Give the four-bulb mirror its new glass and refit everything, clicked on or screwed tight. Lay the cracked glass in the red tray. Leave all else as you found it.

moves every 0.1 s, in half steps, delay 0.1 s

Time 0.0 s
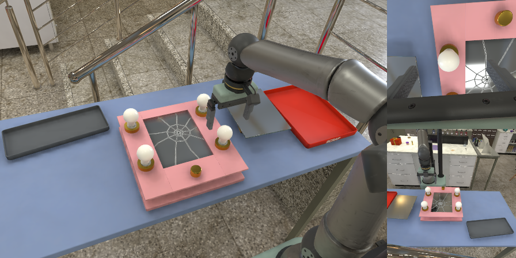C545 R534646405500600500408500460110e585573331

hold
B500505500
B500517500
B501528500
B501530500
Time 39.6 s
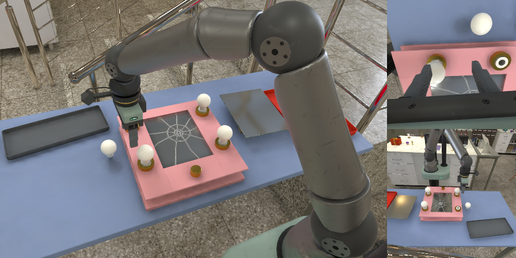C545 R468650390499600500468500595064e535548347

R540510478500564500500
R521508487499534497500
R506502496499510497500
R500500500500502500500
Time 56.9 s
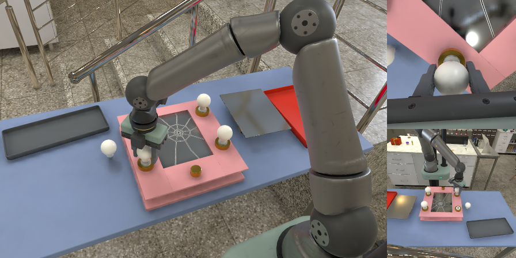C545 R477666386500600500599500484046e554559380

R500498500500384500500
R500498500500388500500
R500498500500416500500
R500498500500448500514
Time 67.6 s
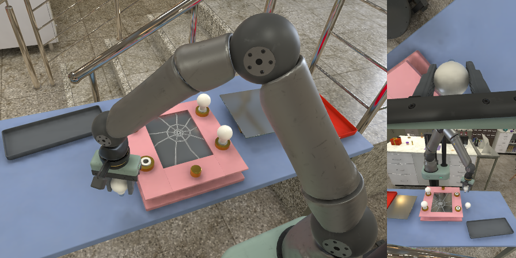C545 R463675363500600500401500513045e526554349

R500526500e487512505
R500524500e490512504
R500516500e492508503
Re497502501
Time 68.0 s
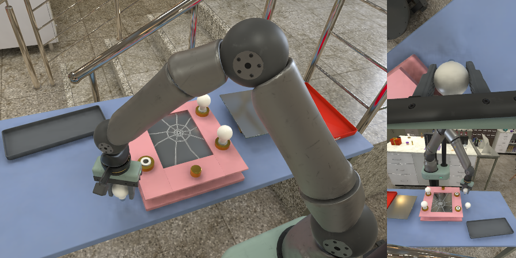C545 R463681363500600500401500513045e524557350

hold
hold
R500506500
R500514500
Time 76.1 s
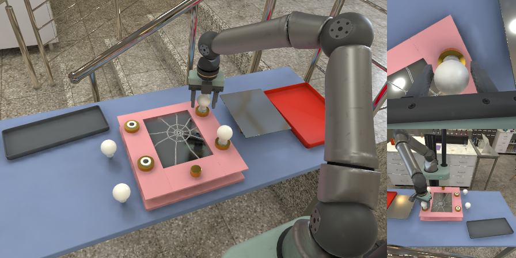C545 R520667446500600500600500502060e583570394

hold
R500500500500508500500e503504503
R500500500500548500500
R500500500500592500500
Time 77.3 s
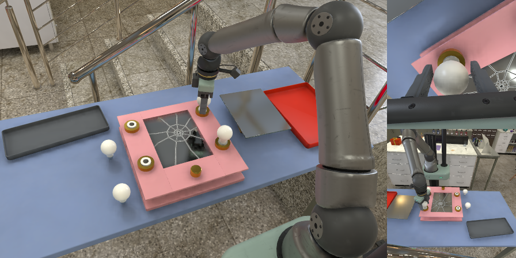C545 R520667446501600500471500404060e569561386

R500500500500616500500
R500500500500616500500
R500500500500614500500
R500500500500614500500
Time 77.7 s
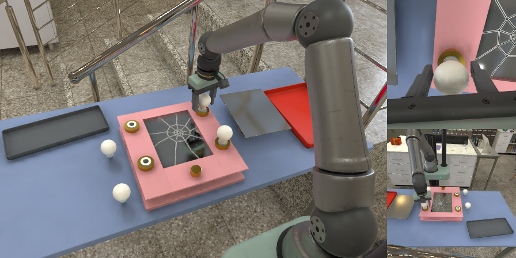C545 R520667446500600500408500461060e562559383

R500500500500616500500
R500500500501616498500
R500500500501614498500
R500500500500614500500
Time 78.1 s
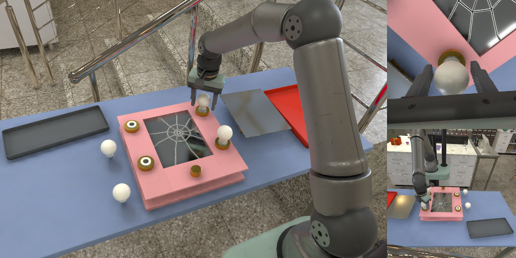C545 R520667446501600500411501546060e554558379

R500500500500616500500e475498487
R500502500500616500500
R500502500500616500500
R501500498501614498500
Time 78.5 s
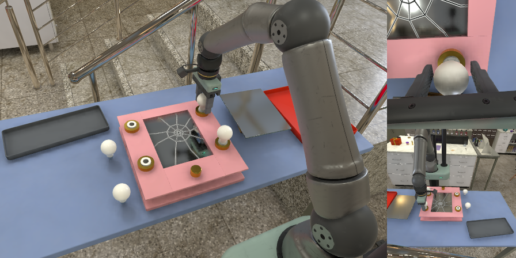C545 R520667446500600499479501598060e548558376

R500500500501614498500
R500500500500616500500
R500500500502616501500
R500500500501610498500
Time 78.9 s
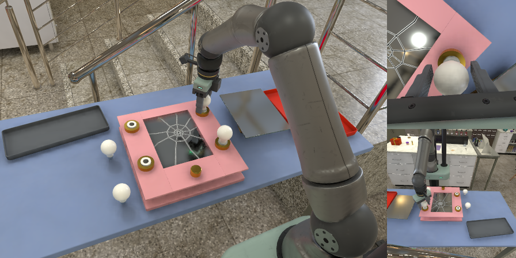C545 R520667446500600500562500578060e541559373

R500502500501584498500
R500502500500552500483
R500500500500524500500
hold
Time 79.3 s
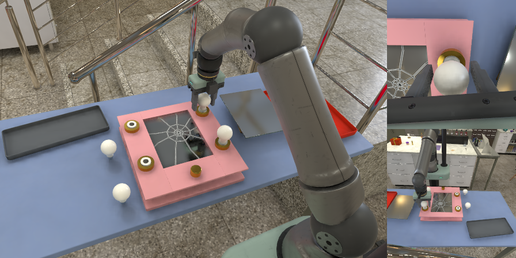C545 R520667446500600500590500544046e537560371

hold
R500500500500500500500
R500500500500500500496
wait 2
R500500500500450500500e520494509
R500500500500402500500
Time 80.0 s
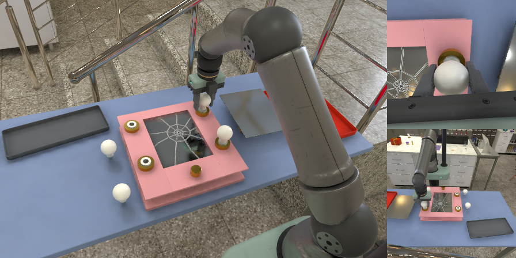C545 R520667446500600500583500556045e538560372

R500500500500386500500
R500500500500384500500
R500498500500384500500
R498498499500384500500
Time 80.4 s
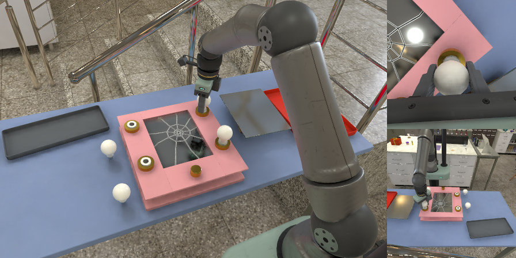C545 R520667446500600500510500600045e545558375

R498498499500384500500
R498498499498384499500
R498498499498384499500
R498498499497386501500e538502518
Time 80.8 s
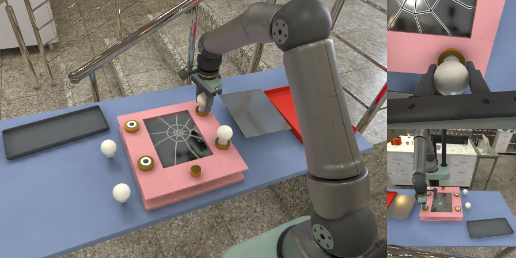C545 R520667446500600500429500571045e552558378

R499498497498386499500
R499498497498384499500
R499498497498384499500
R501498498498384499500
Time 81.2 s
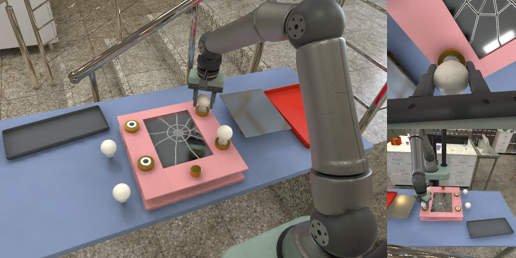C545 R520667446500600500400500491045e559558381

R501498498498384499500
R501498498498384499500
R501498498498384499500e537510520
R501498498500384500500
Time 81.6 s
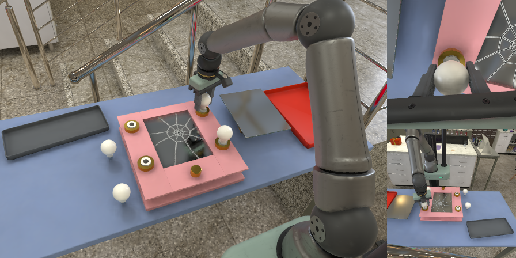C545 R520667446500600500435500424045e564559384

R501498498500386500500
R501498498498386499500
R501498498498384499500
R500498500500384500500
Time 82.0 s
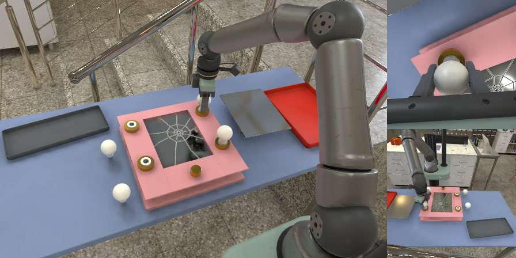C545 R520667446500600500527500404045e574563389

R500498500498384499500
R500498500498386499500e537524520
R500498500498386499500
R500498500498390499500
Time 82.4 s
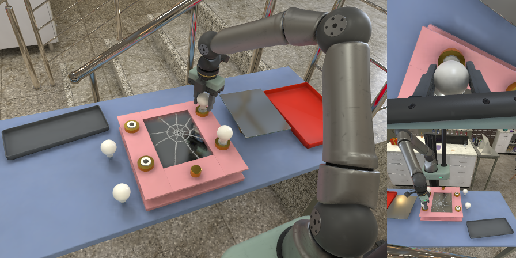C545 R520667446500600500591500459045e581567393

R500498500498416499500
R500498500498446499514
R500498500500474500500
hold
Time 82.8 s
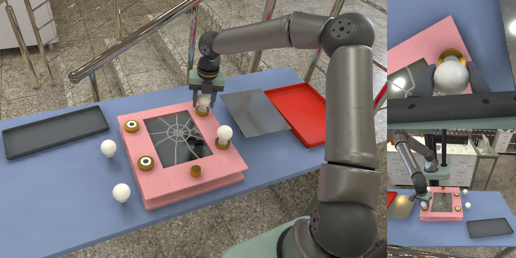C545 R520666446500600500600500503059e585570395

R500500500498500499500
R500500500498508499500
R501502498500548500500
R501500498500592500500
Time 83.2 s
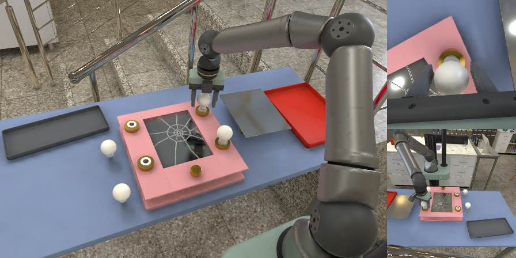C545 R520666446500600500600500497059e584570395

R500500500500612500500
R500500500501616498500
R500500500501616498500e470482485
R500500500500616500500
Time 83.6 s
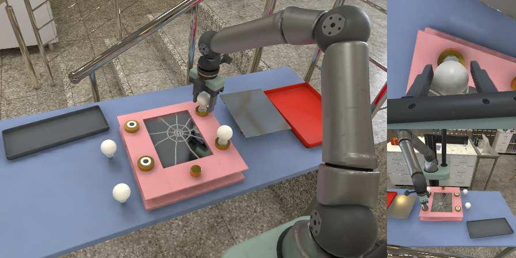C545 R520666445501600500564500423059e578565391

R502500501500616500500
R498500499500616500500
R498500499500614500500
R502500501501616498500
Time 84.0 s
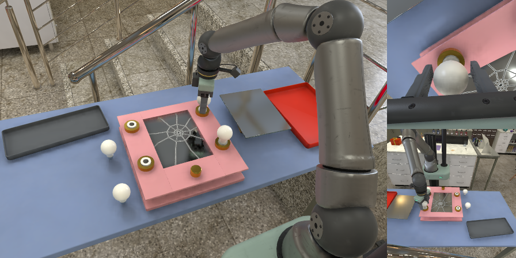C545 R520667445500600500482500402059e571561387

R500500500501616498500
R498500499500614500500
R500500500500614500500
R500500500500616500500e473496486
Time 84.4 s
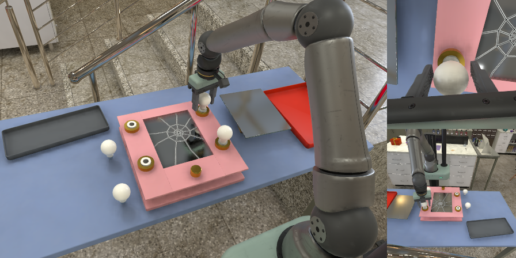C545 R520666446500600500413500451059e563559383

R500500500500616500500
R502500501500616500500
R500500500501614498500
R498500499501614498500
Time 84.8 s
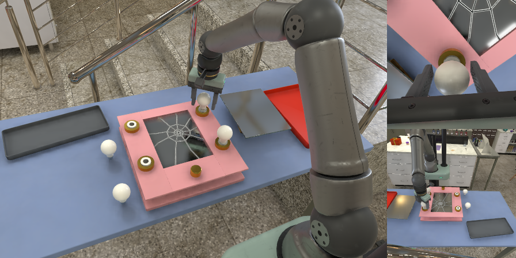C545 R520667446500600499411501546059e555558379

R500500500500616500500
R500500500500616500500
R500500500501614498500
R500500500501614498500e473502486
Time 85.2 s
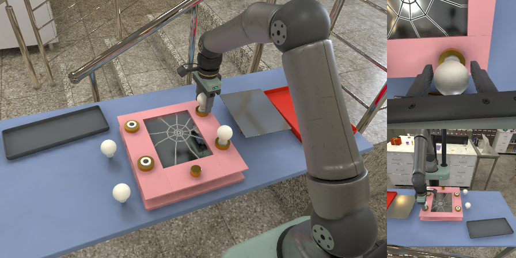C545 R520666446500600499468501595059e550558377

R500500500502616501500
R502502501502616501500
R498502499500614500500
R500500500500610500500
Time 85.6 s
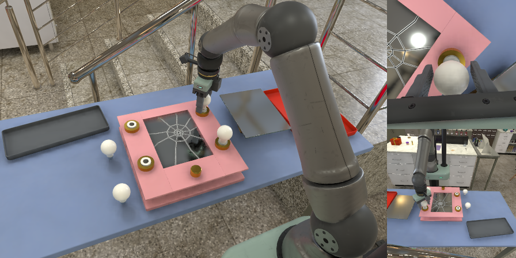C545 R520667446500600500562500579059e541559373

R500500500501584498500
R500500500501552498483
R500500500500526500500
hold
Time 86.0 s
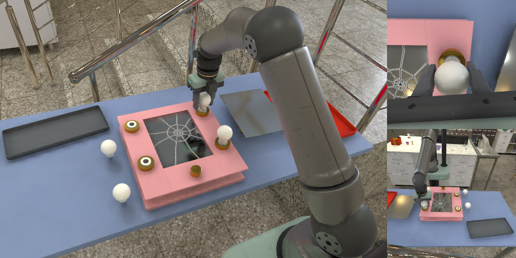C545 R520667446500600500589500545046e537560371

hold
hold
R500500500500498500496
hold
hold
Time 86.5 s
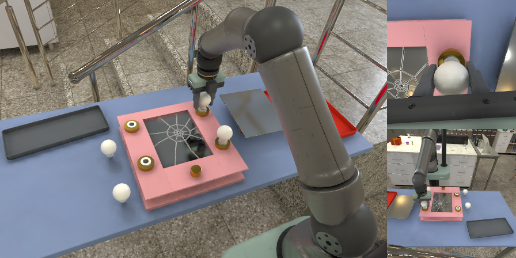C545 R520667446500600500590500544046e537560371

R501500498500452500500
R501498498500402500500
R501498498498384499500
R501498498498384499500e540492519
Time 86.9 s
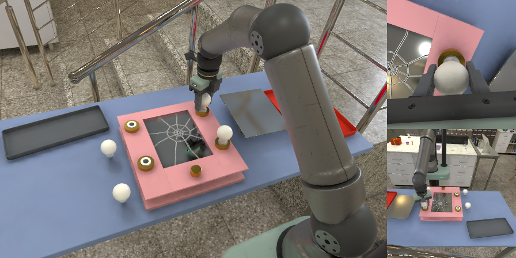C545 R520667446501600500551500586046e542559373

R500498500497384501500
R500498500497384501500
R500498500497382501500
R500498500497384501500
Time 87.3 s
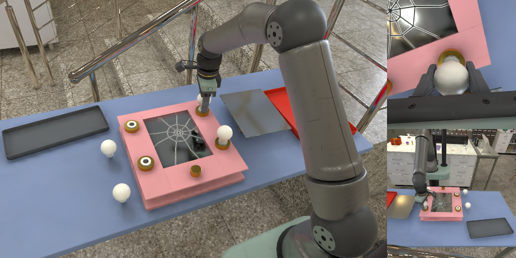C545 R520667446500600500467500594046e549558376

R500498500498384499500
R500498500498384499500
R500498500498384499500
R500498500498386499500
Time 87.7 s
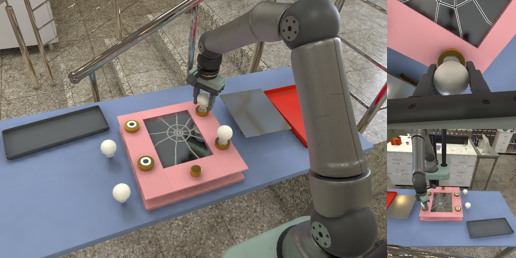C545 R520666446500600500410500544046e555558378

R500498500498384499500
R500498500498384499500
R500498500499384497500e535508519
R500498500501384498500
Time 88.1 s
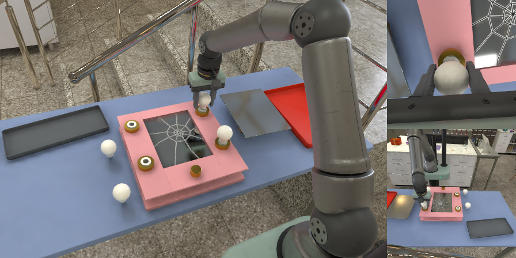C545 R520666446500600500414500450046e564559383

R500498500500384500500
R500498500500384500500
R500498500500384500500
R500498500500386500500
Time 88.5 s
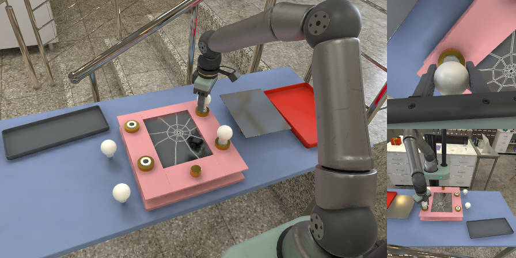C545 R520666446500600500473500404046e569560386

R500498500500386500500
R500498500500384500500
R500498500500384500500
R500496500500386500500e535522519
